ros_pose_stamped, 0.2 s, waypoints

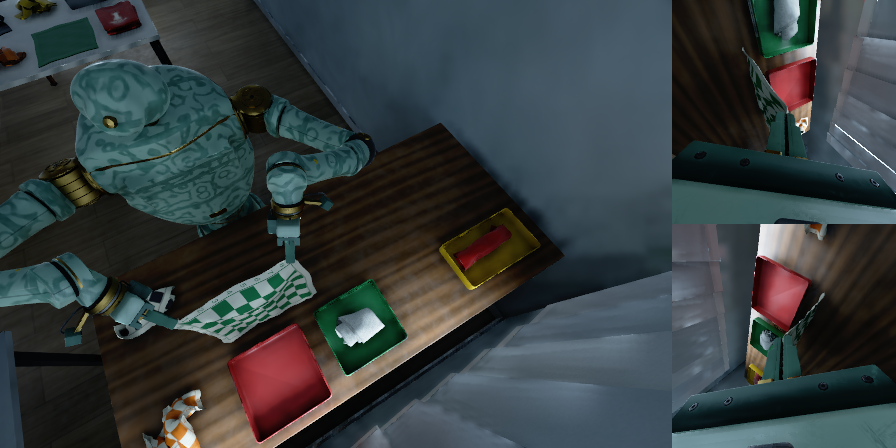R 512 -155 327, 44 31 -84, -69 -48 -54, 2. L 510 136 327, 44 -31 -84, 78 -32 53, 2. Base. Camera 763 118 1005, -37 21 -91, 50 87 0
right_pose: {position: {x: 0.5122, y: -0.1553, z: 0.3274}, orientation: {x: -0.851, y: 0.445, z: -0.129, w: 0.248}}
right_gripper: {position: 0.0017}
left_pose: {position: {x: 0.5097, y: 0.1365, z: 0.3269}, orientation: {x: 0.805, y: 0.522, z: 0.106, w: 0.262}}
left_gripper: {position: 0.0019}
base: {forward: 0.0000, left: 0.0000, turn_left: 0.000}

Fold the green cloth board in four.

right_pose: {position: {x: 0.4941, y: -0.1555, z: 0.3182}, orientation: {x: -0.848, y: 0.464, z: -0.104, w: 0.234}}
right_gripper: {position: 0.0033}
left_pose: {position: {x: 0.4915, y: 0.1361, z: 0.3177}, orientation: {x: 0.806, y: 0.532, z: 0.085, w: 0.246}}
left_gripper: {position: 0.0034}
base: {forward: 0.0001, left: -0.0001, turn_left: 0.000}
